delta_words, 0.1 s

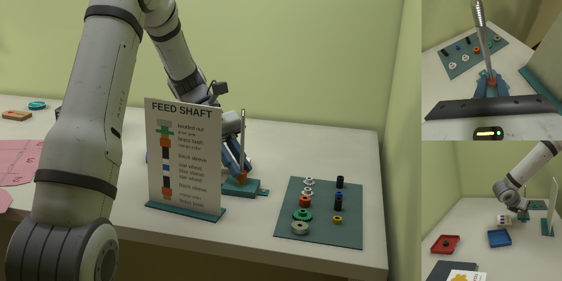R 61 435 899, 50 64 -58, -76 0 -65, 20. Camera 483, 0 38 92, 100 0 0

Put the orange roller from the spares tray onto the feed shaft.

R down 2 near 1 tipaway 0 close 5
